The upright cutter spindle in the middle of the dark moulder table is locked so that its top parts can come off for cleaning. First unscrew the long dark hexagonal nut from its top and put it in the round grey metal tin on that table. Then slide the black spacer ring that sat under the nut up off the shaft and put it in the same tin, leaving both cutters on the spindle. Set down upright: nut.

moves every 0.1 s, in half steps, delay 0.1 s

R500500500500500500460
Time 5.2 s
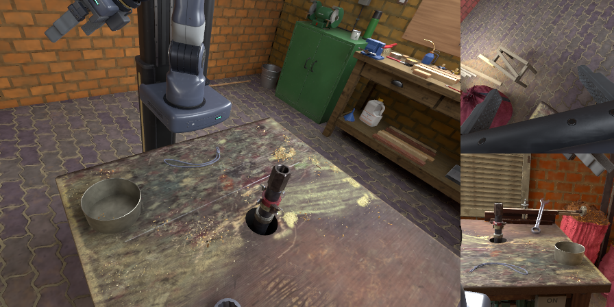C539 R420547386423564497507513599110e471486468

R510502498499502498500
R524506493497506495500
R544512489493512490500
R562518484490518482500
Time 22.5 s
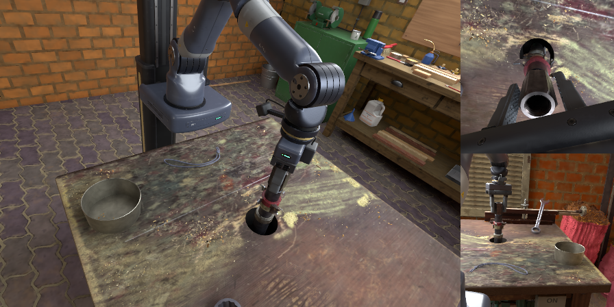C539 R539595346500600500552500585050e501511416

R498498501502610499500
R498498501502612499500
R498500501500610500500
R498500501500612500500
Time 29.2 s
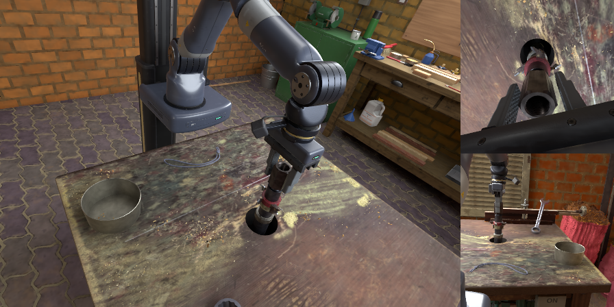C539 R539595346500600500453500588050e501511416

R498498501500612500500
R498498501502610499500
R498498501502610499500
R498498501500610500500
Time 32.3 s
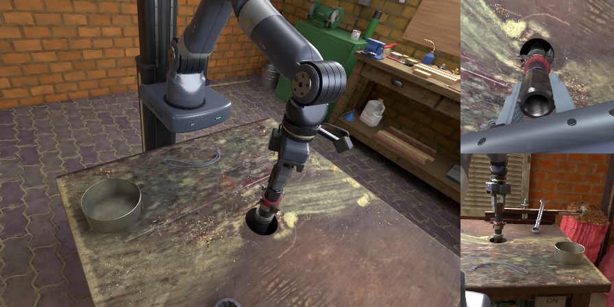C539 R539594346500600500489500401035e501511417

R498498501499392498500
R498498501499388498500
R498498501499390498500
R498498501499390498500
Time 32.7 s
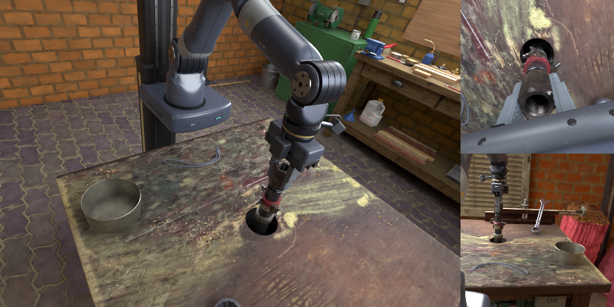C539 R539594346500600500562500421035e501511417

R498498501499390498500
R498498501499390498500
R498498501499390498500
R498498501501390497500
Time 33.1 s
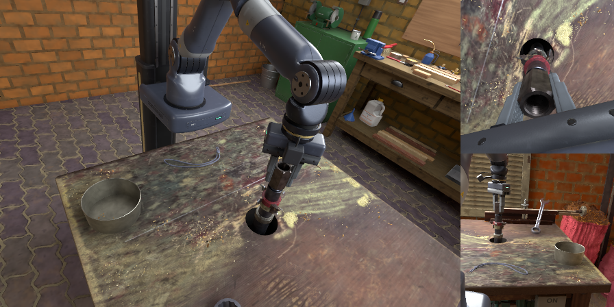C539 R539594346500600500600500492035e501511417

R498498501501388497500
R498498501501388497500
R498498501502390499500
R498498501502388499500
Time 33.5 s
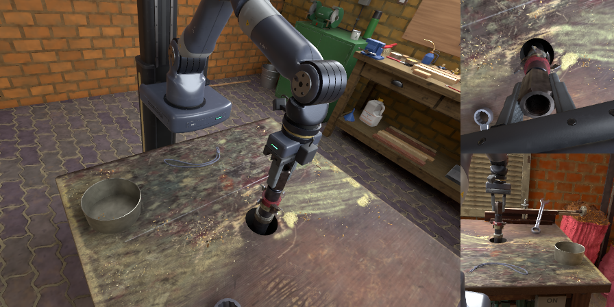C539 R539594346500600500573500568035e501511417

R497498502502388499500
R497498502502388499500
R497498502500390500500
R497498499500390500500
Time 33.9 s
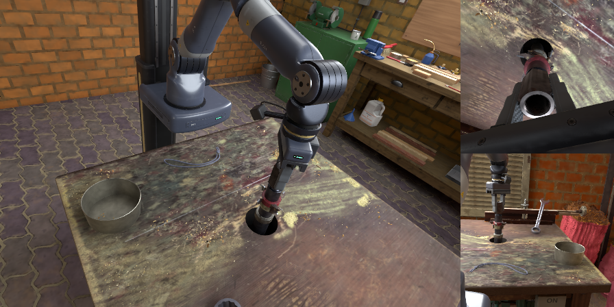C539 R539594346500600500488500599035e501511417

R497498499500390500500
R497498499500390500500
R497498499500390500500
R497498499500388500500
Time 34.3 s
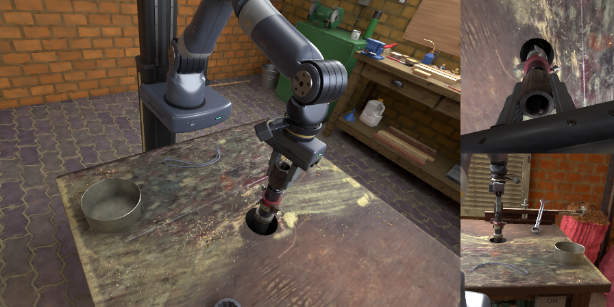C539 R539594346500600500425499566035e501511416

R497498499500390500500
R497498499500398500500
R497498499500414500500
R497498499500448500500
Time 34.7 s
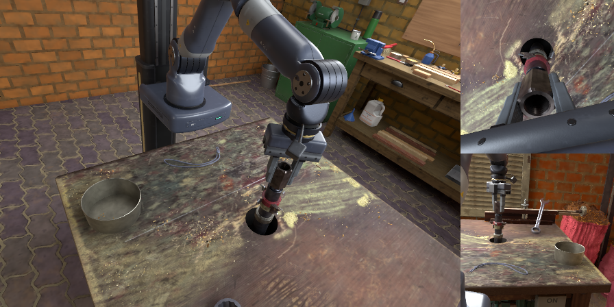C539 R539594346499600500401499484035e501511417

R497498499500480500500
hold
hold
R497498499500502500515
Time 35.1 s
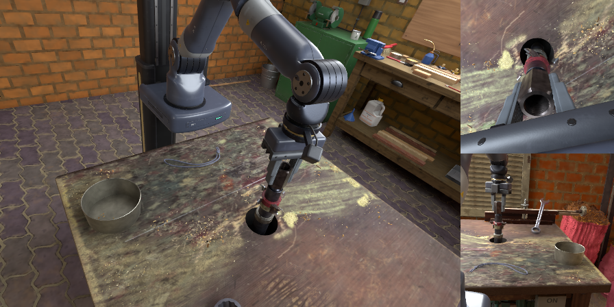C539 R539594346499600500405499469035e501511417

hold
hold
hold
R499500503500506500500
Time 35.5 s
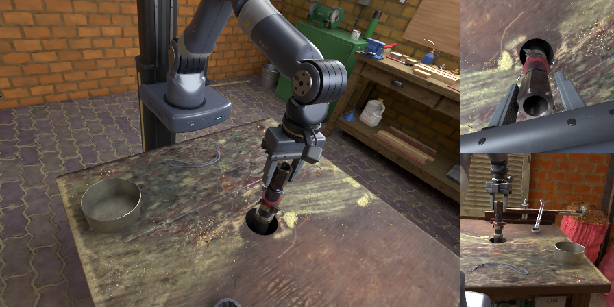C539 R539594346499600500405499469050e501511416

R499500503500536500500
R498498501500572500500
R498498501500596500500
R498498501500604500500
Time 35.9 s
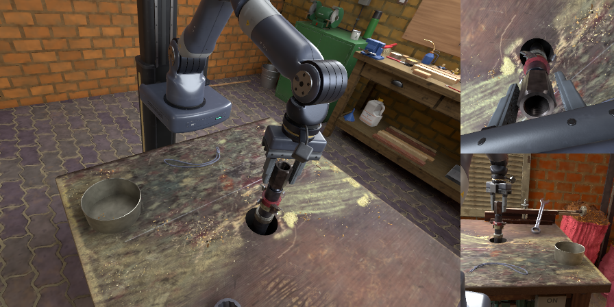C539 R539594346499600500400499506050e501511416

R498498501500608500500
R498498501500610500500
R498500501500612500500
R499500503500610500500
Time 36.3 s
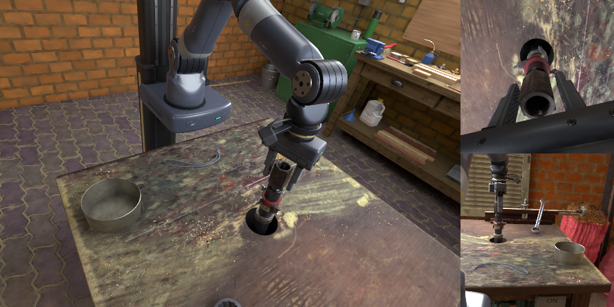C539 R539594346500600501428499570050e501511416

R499498503500612500500
R498498501500612500500
R498498501500610500500
R498498501500610500500
